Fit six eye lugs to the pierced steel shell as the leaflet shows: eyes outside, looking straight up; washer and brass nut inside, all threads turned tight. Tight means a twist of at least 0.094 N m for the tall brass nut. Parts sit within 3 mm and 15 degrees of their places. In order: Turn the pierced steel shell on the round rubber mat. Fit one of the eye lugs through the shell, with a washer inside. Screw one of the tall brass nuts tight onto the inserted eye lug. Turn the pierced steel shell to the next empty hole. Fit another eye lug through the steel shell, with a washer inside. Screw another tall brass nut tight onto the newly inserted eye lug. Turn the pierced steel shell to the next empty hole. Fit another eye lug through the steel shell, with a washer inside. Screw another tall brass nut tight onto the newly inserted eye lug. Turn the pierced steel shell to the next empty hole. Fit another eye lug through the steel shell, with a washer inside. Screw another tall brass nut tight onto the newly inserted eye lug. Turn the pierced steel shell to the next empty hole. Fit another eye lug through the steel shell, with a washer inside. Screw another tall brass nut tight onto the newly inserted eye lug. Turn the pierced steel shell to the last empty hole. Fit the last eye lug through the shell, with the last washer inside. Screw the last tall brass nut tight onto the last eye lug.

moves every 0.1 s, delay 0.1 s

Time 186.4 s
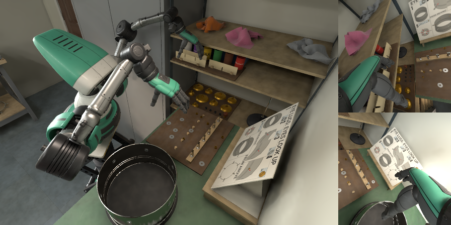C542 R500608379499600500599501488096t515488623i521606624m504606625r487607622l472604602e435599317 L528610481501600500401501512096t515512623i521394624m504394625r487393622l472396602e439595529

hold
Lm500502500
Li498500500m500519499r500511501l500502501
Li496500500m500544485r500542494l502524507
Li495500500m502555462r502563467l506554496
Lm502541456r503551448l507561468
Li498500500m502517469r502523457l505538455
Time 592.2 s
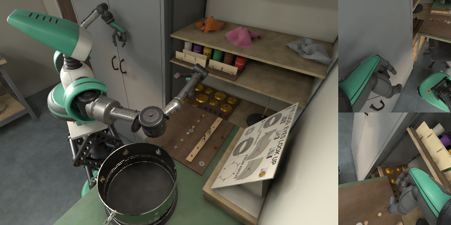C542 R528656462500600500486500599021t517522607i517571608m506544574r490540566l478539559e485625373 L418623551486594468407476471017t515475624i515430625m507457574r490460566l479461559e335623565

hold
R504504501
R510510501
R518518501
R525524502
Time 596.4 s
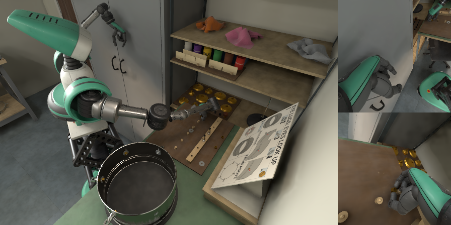C542 R552706465501600501485500599004t518532607i518559608m506543574r490540566l479539559e489643399 L418623551485594468407476472017t515475624i515430625m507457574r490460566l479461559e335623565

Rt500500499i500499499
Rt500502498i500497497m500500498r500500499l500500499
R500500500t501505497i501495496m500500497r500500497l500500497
Rm500500497
Rt501506498i501494498m500500497r500500497
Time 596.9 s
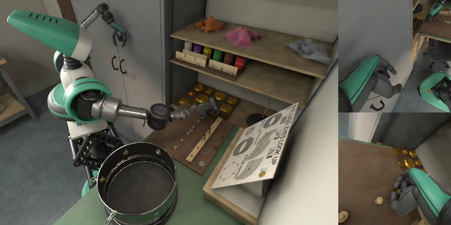C542 R552706465501600500485500599002t518533606i518557607m506543572r490540564l479539558e489643399 L418623551485594468407476472017t515475624i515430625m507457574r490460566l479461559e335623565

Rm500500497r500500497l501501498
Rt500505498i501493497m500500497l501501498
Rm500500497r500500497l501501498
Rm500500497r500500497l500500498
R500499500
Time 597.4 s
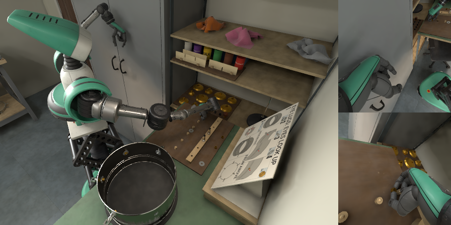C542 R552706465501600501485500599002t518534606i518557608m506544567r490540560l479540554e489643399 L418623551486594468407476472017t515475624i515430625m507457574r490460566l479461559e335623565

R500498500m500500497r500501497l500500498
hold
R500497500
R500497500m500501498r500501499l500501499
R500496500
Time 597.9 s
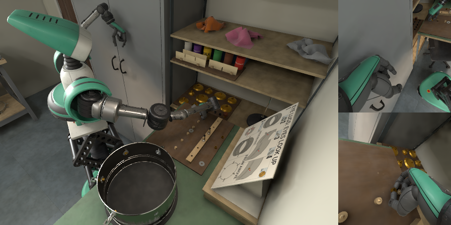C542 R552705465501600500485500599002t518534606i518557608m506544564r490541557l479540552e489643399 L418623551485594468407476472017t515475624i515430625m507457574r490460566l479461559e335623565

R500495500
R500492500m500501500r499502499l500501499
R500486500
R500480500
R500472499
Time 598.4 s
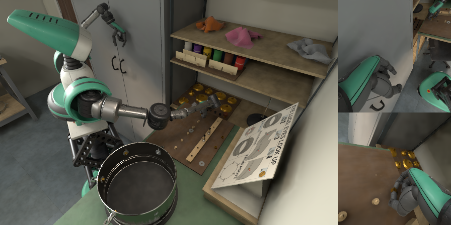C542 R552701465501600500485500599002t518534606i518557608m506545563r490543556l478542551e489642398 L418623551485594468407476472017t515475624i515430625m507457574r490460566l479461559e335623565

R498466500
R495461499e502482487
R490459499e501481482
R482457498e498482475
R474457497
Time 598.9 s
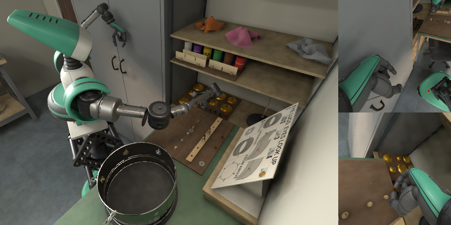C542 R549682465501600500485500599002t518534606i518557608m506545563r490543556l478542551e490634392 L418624551485594468407476472017t515475624i515430625m507457574r490460566l479461559e335623565

R468457496
R463459496
R465464497
R470470498
R478478499
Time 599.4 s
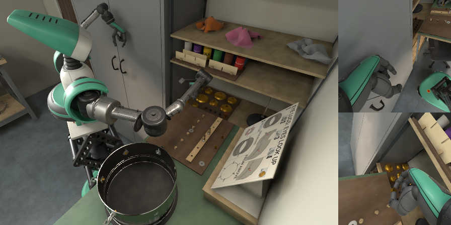C542 R532662463501600500485500599002t518534606i518557608m506545563r490543556l478542551e487627377 L418623551485594468407476472017t515475624i515430625m507457574r490460566l479461559e335623565

R486486499
R493493499
hold
hold
hold
B500499497
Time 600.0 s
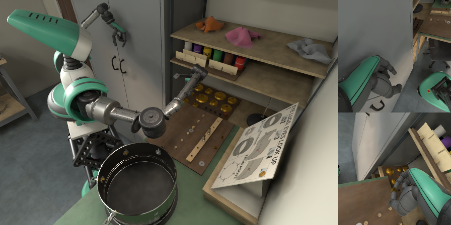C542 R527657462501600500485500599002t518534606i518557608m506545563r490543556l478542551e485626373 L418623551485594468407476472017t515475624i515430625m507457574r490460566l479461559e335623565

B498497487
B496495472
B493492457
R500499497501501500500 B491489445
B490487436
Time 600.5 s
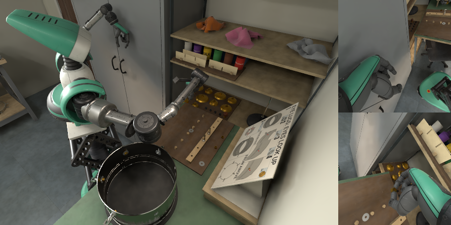C542 R527657450500600500492500600002t518534606i518557608m506545563r490543556l478542551e479626364 L425624547483594469405476478017t515475624i515430625m507457574r490460566l479461559e343623566

B489487428
B488486424
B488486424
B489486428
B490488435
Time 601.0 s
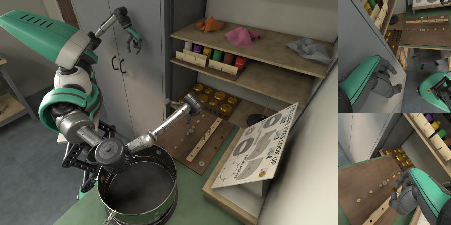C542 R522657405500600501518499598002t518534606i518557608m506545563r490543556l478542551e453626334 L447624524476594474403476503017t515475624i515430625m507457574r490460566l479461559e373623564

B491489445
B493492457
B496494471
B498497486
B500497488
